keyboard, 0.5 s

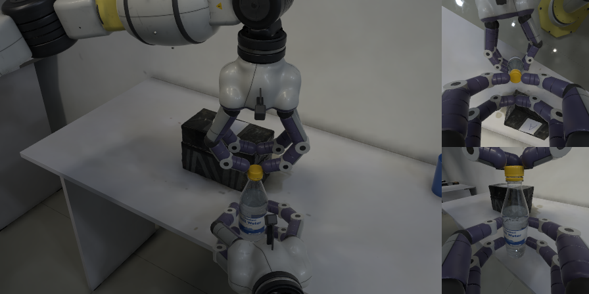R 69 688 707, -10 26 96, 100 0 10, 50, tips 29 -38 234, 29 38 234, -29 39 234, -29 -39 234. L 71 556 741, 0 100 0, -100 0 8, 22, tips 29 24 211, 29 -24 211, -29 -11 210, -29 11 210. Camera 766, 0 57 82, 100 0 0

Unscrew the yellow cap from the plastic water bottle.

R> x15 L> a1 f7 w1 x15 thumb 0 -1 -1 index 0 2 -1 middle 0 2 -1 ring 0 -2 -1
